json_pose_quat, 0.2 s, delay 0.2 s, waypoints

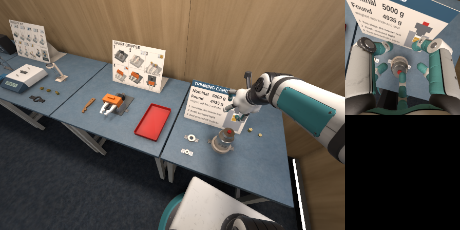R 494 168 274, 43 17 -89, -37 -86 -34, 69, tips 0 -43 146, 41 -13 147, 25 35 147, -25 34 147, -41 -13 146. Base. Camera 5 224 750, 52 29 -80, 49 -87 0
{"arm": {"position": [0.494, 0.168, 0.274], "rotation": [0.136, -0.945, 0.224, -0.194], "gripper": 0.069, "thumb": [0.000, -0.043, 0.146], "index": [0.041, -0.013, 0.147], "middle": [0.025, 0.035, 0.147], "ring": [-0.025, 0.034, 0.147], "little": [-0.041, -0.013, 0.146]}, "base": [0.000, 0.000, 0.000]}

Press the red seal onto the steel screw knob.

{"done": true}
